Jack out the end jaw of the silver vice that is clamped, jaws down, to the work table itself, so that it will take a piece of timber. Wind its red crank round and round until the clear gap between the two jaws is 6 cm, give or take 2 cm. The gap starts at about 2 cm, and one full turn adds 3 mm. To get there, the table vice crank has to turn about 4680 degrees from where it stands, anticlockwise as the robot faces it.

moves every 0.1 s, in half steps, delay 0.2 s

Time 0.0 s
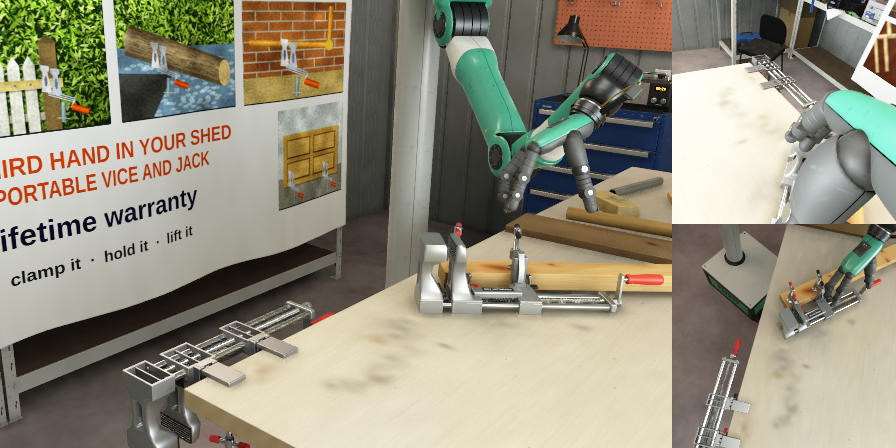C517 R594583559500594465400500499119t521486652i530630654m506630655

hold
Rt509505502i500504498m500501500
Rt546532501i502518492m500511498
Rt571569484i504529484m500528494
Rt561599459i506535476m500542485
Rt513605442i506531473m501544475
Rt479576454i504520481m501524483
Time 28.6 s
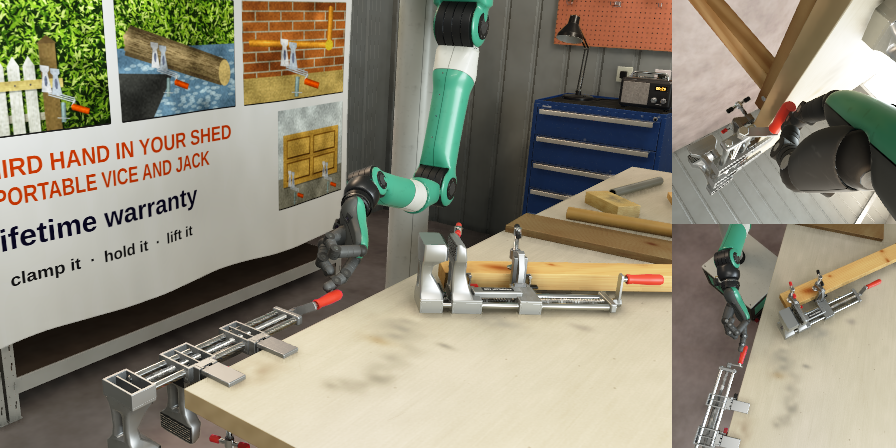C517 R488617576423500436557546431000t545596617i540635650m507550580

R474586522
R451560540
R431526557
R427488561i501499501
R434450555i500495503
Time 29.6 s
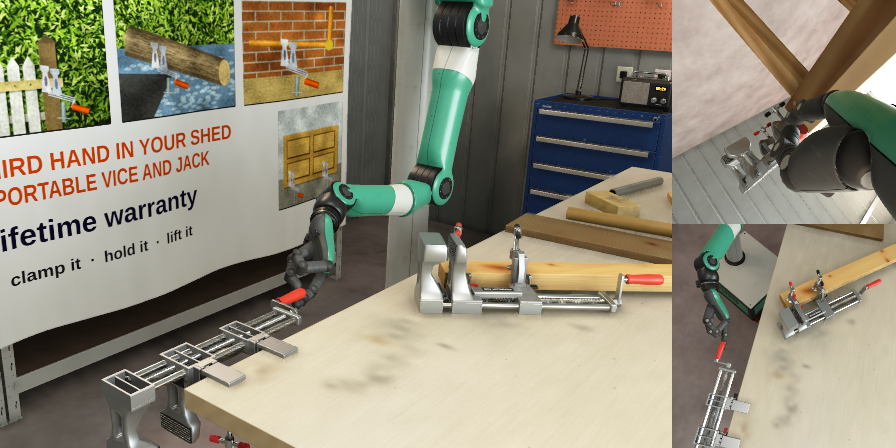C517 R471626590424500435557546432000t545596617i543641648m507550580

R571468435
R571510437i497500500
R560548452
R538576471i500503499
R517594487
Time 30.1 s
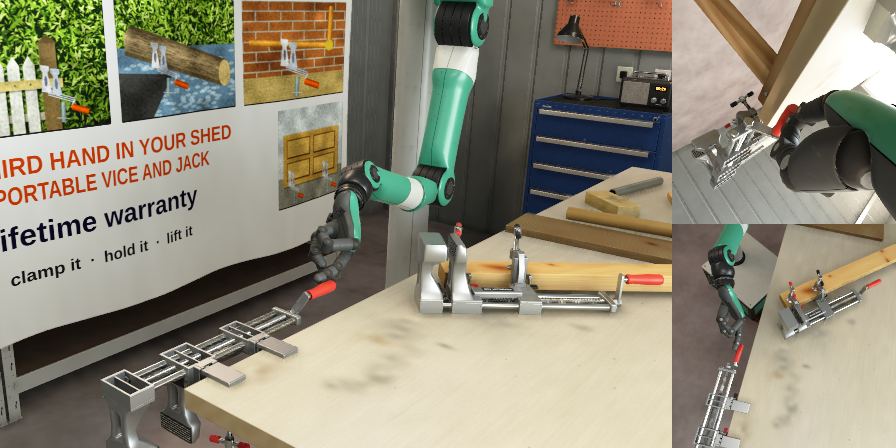C517 R487615576423500436557546431000t545596617i538632651m507550580

R494596506i502503499
R472584524i502503499
R468556528i503503499
R483524515
hold
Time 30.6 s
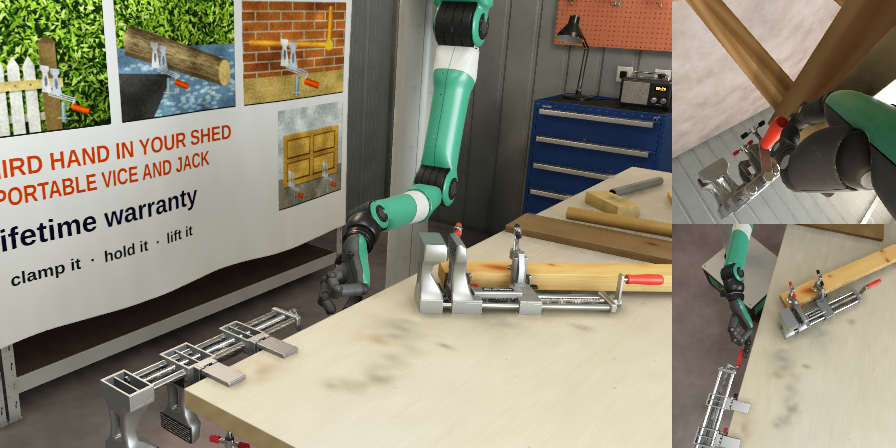C517 R488637576423500436557545431000t545596617i538636650m507550580

hold
hold
hold
R515498509i500499500
R530496524
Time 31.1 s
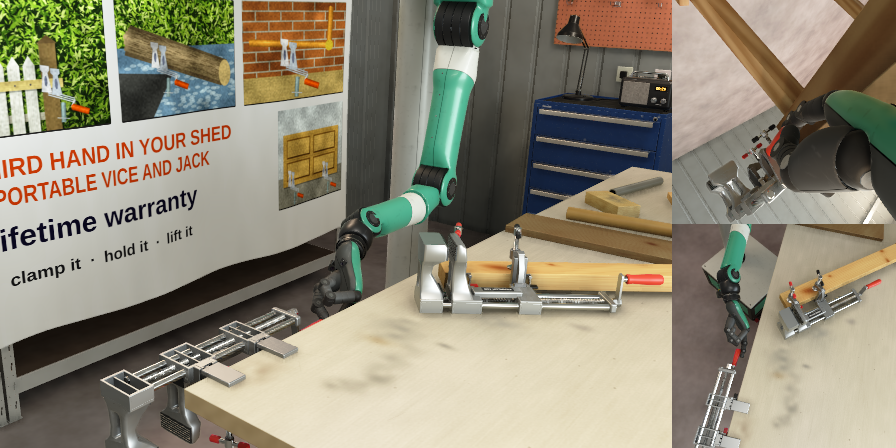C517 R485640577423500436557545432000t545596617i540638649m507550580

R538496547i500499500
R533494565
R518490584
R499486594
R479484593
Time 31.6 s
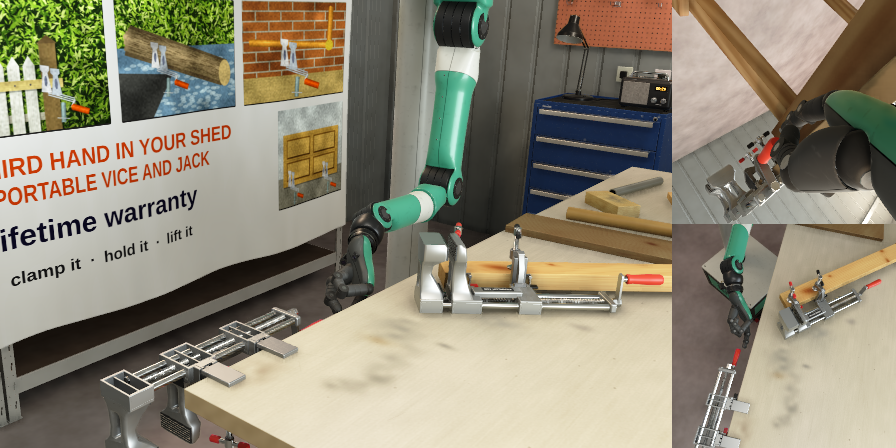C517 R493639587423500436557545432000t545596617i540636649m507550580

R465482586
R465482567
R472486546
R482494523
hold
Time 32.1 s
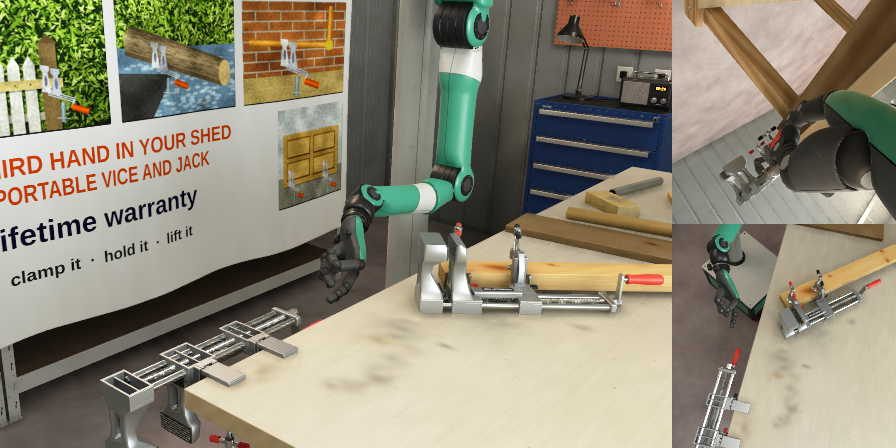C517 R487634611424500435558545432000t545596617i540636649m507550580

hold
hold
hold
Rt499492509i498499501m500499505
Rt496469527i495497503m500500527
Rt488426538i492495504m499532563
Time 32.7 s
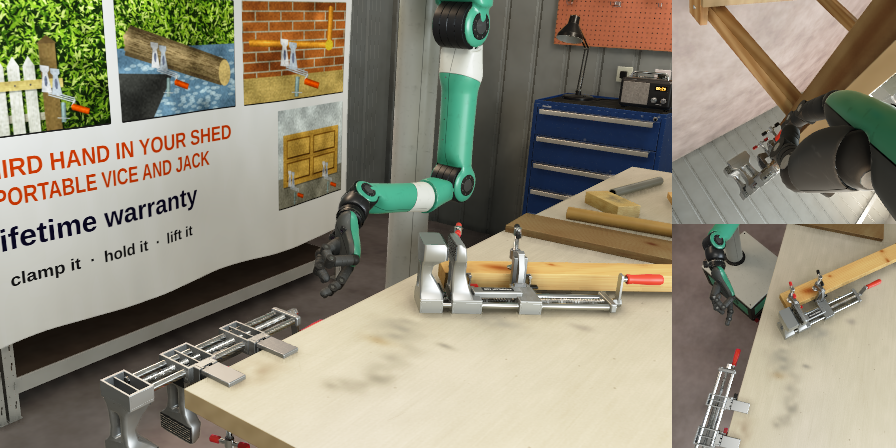C517 R485634613423500436557545432000t545596618i540636649m507550580

Rt482415527i492494503m498572565
Rt484429509m499569542
Rt488457496m499542510
Rt493478495m500522500
hold
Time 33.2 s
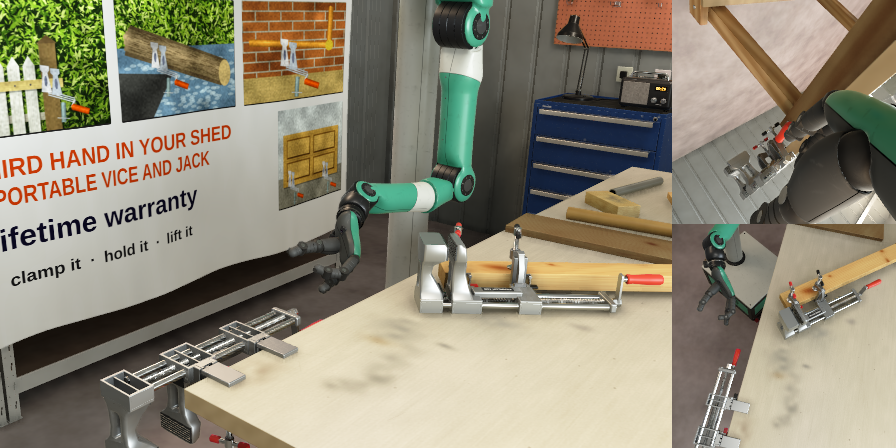C517 R485634613423500436557545432091t528508657i531630653m506609655

hold
hold
hold
hold
hold
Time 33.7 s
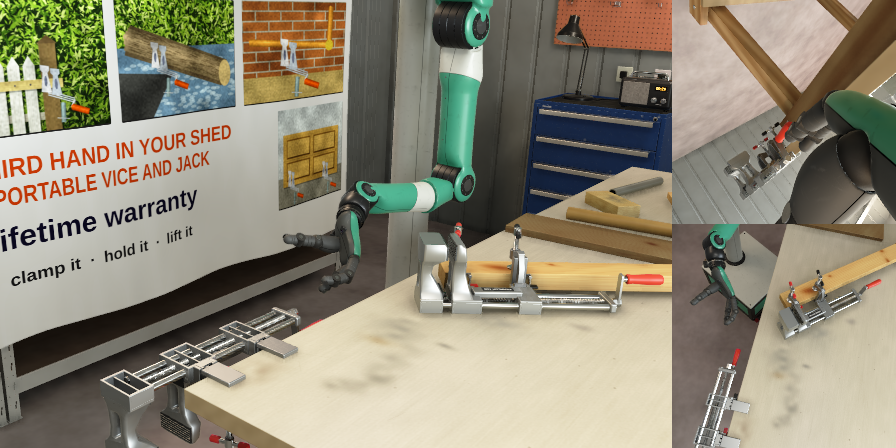C517 R485634613423500436557545432119t521486652i530630653m506630655

hold
hold
hold
hold
hold
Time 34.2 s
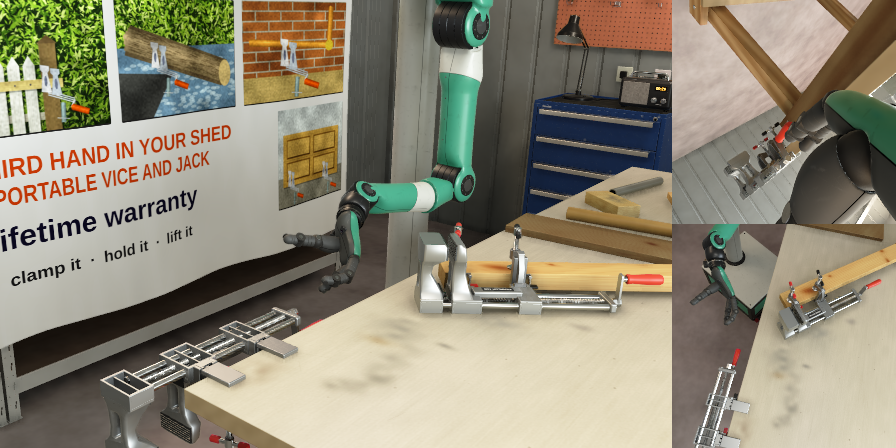C517 R485634613423500436557545432119t521486652i530630653m506630655

done
